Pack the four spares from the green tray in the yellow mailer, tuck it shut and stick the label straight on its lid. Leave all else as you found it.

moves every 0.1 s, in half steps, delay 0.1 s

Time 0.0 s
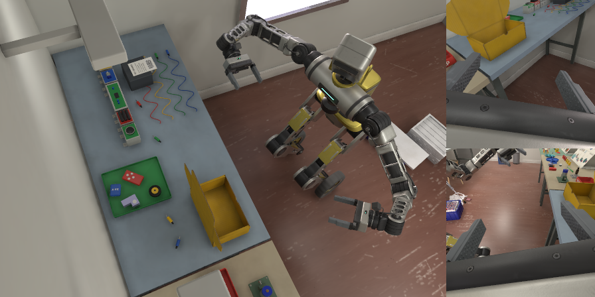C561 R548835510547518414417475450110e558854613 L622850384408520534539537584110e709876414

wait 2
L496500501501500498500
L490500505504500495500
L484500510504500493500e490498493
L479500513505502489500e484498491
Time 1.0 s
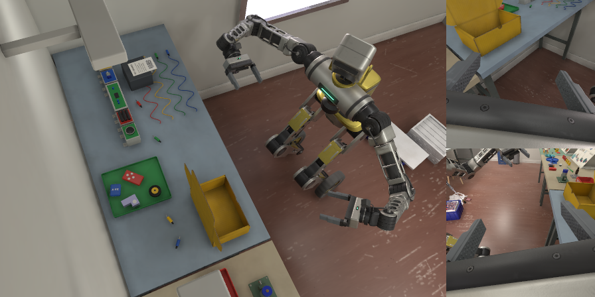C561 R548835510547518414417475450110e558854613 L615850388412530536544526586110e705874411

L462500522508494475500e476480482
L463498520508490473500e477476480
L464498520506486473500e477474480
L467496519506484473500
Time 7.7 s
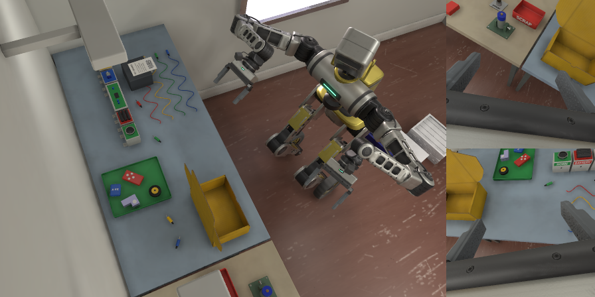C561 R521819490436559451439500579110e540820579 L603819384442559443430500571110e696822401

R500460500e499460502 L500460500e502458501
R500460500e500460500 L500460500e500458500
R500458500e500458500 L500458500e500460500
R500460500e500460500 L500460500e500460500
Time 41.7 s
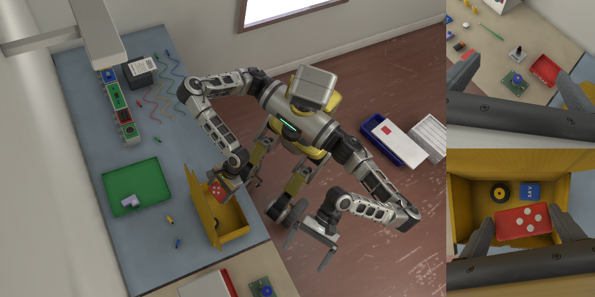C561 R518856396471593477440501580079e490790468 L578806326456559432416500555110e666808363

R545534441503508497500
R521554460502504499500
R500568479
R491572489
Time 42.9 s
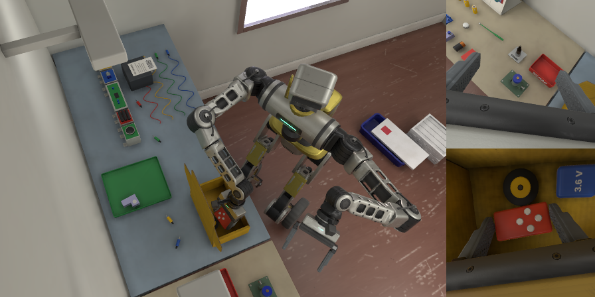C561 R522885383472594481444500583081e499807448 L578806326456559432416500555110e666808363

R500498500
hold
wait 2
R503478503
R506452506
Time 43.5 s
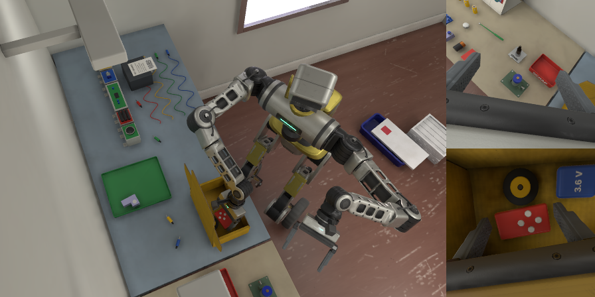C561 R522885383472594481444500583090e499807448 L578806326456559432416500555110e666808363

R512424508
R513408512
R508400521499500502500
R496406532499500502497
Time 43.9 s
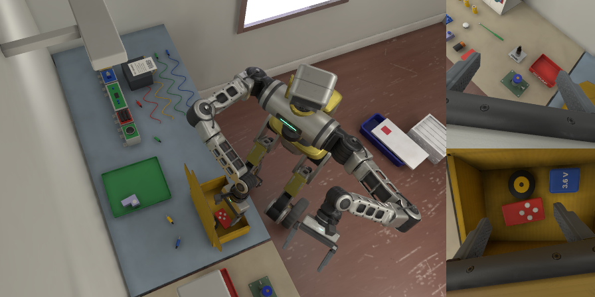C561 R525870385472594481444500583090e499799451 L578806326456559432416500555110e666808363

R471438554499500504500
R444474573496500505497
R431494583496502507500e448484587
R430498585496502507497e453488592
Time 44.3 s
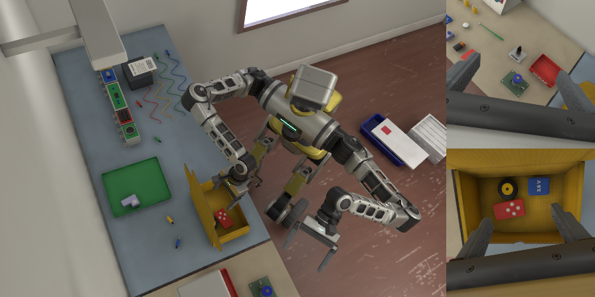C561 R517856398469592478444500583084e490790468 L578806326455559432416500555110e666808363

R431500583496500507500e456498597
R429500583496500507497e460506603
R428500585498502508500e467512607
R429500583498502508497e474520611
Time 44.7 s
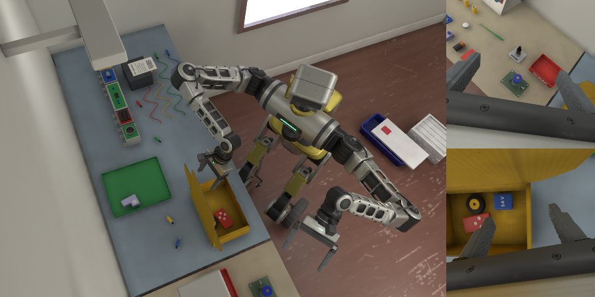C561 R504856414464590475444501583078e483790485 L578806326455559432416500555110e666807363

R425500580496502507500e483526616
R422498577496502507497
R415498566495502509500
R404500552495502509497
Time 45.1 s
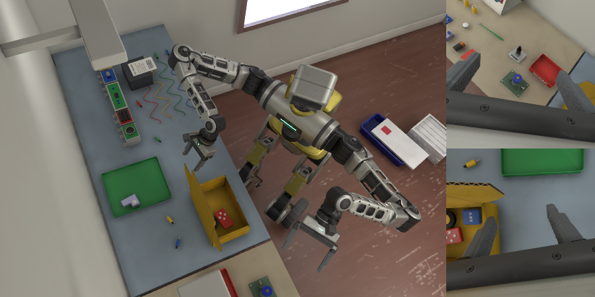C561 R488856432459587473445500584072e479795511 L578806326455559432416500555110e666808363

R398502534495502509500
R396508512495502509497
R405518477495502509500e497506495
R416526445495502509497e487492452
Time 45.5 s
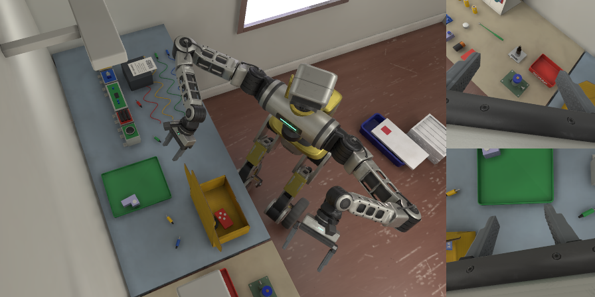C561 R464857440453583470446500584066e481805527 L578806326456559432416500555110e666808363

R432530423495500509500e483490426
R441534413496500507497e483496411
R446538410494500506500e487502406
R448540409494502506497e492508410
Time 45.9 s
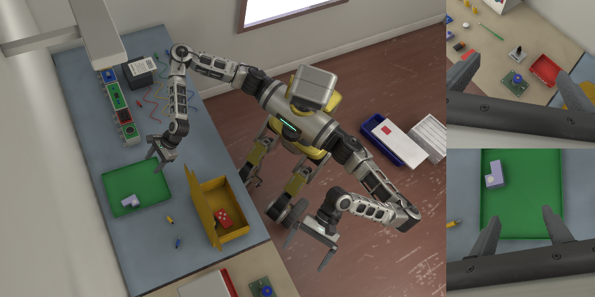C561 R448864424448579468447499585060e477804509 L578806326456559432416500555110e666807363

R451542414494502506500e496516409
R456542418494500506500
R467534436496500505500
R480524456497500503500
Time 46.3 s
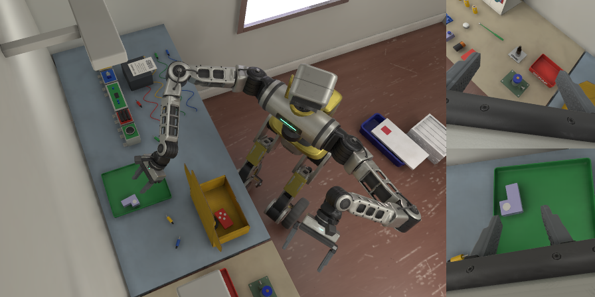C561 R438872409444576466447500585057e476807495 L578806326456559432416500555110e666807363

R491512474
hold
hold
hold
